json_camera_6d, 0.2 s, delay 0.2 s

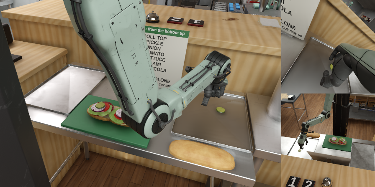R 295 31 972, -5 84 54, 53 -44 73, 29, tips 22 23 129, 22 90 130, 8 52 90, -13 48 80. Base. Camera 609, 4 -84 -54
{"arm": {"position": [0.295, 0.031, 0.972], "rotation": [-0.848, -0.320, 0.422, 0.528, -0.439, 0.727], "gripper": 0.029, "thumb": [0.022, 0.023, 0.129], "index": [0.022, 0.090, 0.130], "middle": [0.008, 0.052, 0.090], "ring": [-0.013, 0.048, 0.080]}, "base": [0.000, 0.000, 0.000]}

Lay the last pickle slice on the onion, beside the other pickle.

{"arm": {"position": [0.364, 0.037, 0.987], "rotation": [-0.845, -0.317, 0.430, 0.533, -0.445, 0.719], "gripper": 0.029, "thumb": [0.022, 0.023, 0.129], "index": [0.022, 0.090, 0.130], "middle": [0.008, 0.052, 0.090], "ring": [-0.013, 0.048, 0.080]}, "base": [0.000, 0.000, 0.000]}
